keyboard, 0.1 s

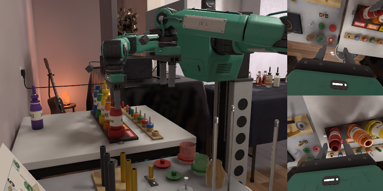R -112 229 973, 1 100 0, -34 0 94, 52. L 80 131 882, 0 100 0, -34 0 94, 58. Base. Camera 368, 0 20 98, 100 1 0

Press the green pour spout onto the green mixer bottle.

R> d2 r12 w4
